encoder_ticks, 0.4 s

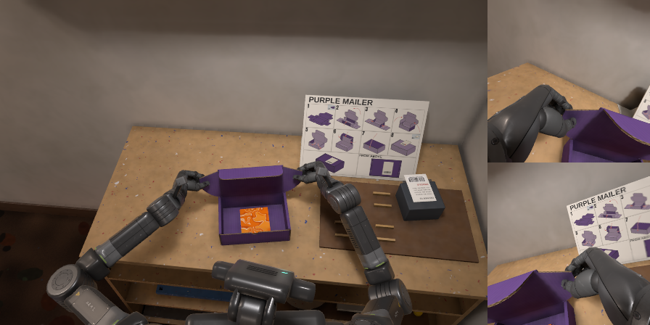R joints 39 28 -19 103 37 -62 72, 609 -150 172, 34 75 -57, 91 -40 1, 0, tips 15 39 124, 21 52 124, 4 55 125, -13 60 121, -28 52 109. L joints 65 53 -65 107 34 -45 113, 598 155 172, 39 -72 -57, -88 -47 -1, 0, tips 15 -37 124, 21 -51 124, 4 -54 125, -13 -57 122, -28 -51 109. Torso joints 276. Base. Camera -202 -14 1241, 63 3 -77, -1 -100 -5
2489,2368,1829,3221,2474,1344,2863,0,15,39,124,21,52,124,4,55,125,-13,60,121,-28,52,109,2784,2649,1310,3271,2435,1541,3334,0,15,-37,124,21,-51,124,4,-54,125,-13,-57,122,-28,-51,109,276,0,0,2048

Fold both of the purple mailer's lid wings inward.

2465,2344,1831,3277,2356,1296,2954,0,16,51,120,20,46,122,4,50,123,-13,59,121,-28,52,109,2755,2631,1334,3320,2338,1435,3432,0,17,-49,120,20,-46,122,4,-50,123,-12,-55,121,-28,-51,109,276,0,0,2048
